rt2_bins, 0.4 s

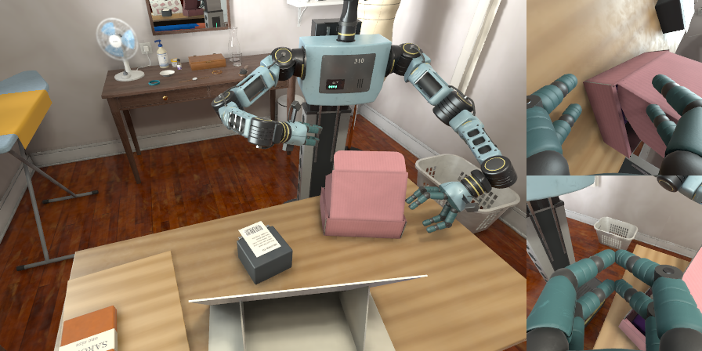R 401 -167 1046, -51 79 -35, 81 58 13, 0, tips 19 -6 131, 19 7 131, -19 7 131, -19 -6 131. L 619 112 888, -1 -77 -64, -31 -61 73, 76, tips 19 46 131, 19 -45 131, -19 -46 131, -19 45 131. Base. Camera 1244 -374 1520, -80 4 -60, 6 100 -2

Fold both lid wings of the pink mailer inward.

0 131 129 127 128 129 129 255 128 128 128 128 128 128 128 129 128 128 128 128 131 128 126 128 129 128 82 128 128 128 128 128 128 128 128 128 128 128 127 149 134 119
